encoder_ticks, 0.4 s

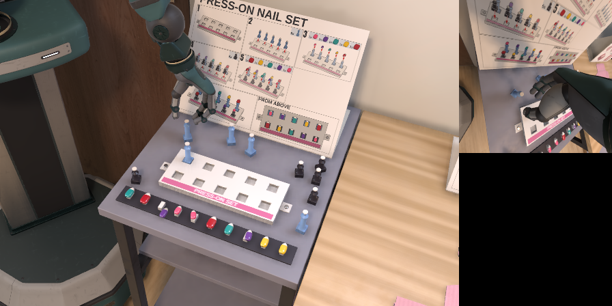R joints -51 33 122 8 -25, 336 334 81, 2 -38 -92, 29 89 -36, 33, tips 15 23 124, 23 71 125, 6 71 125. Torso joints 650. Base. Camera 1100 -26 828, -59 37 -72, 51 86 2
1473,2425,3437,2135,1761,33,15,23,124,23,71,125,6,71,125,650,0,0,2048

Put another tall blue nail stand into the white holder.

1440,2443,3432,2138,1688,33,15,23,124,23,71,125,6,71,125,650,0,0,2048
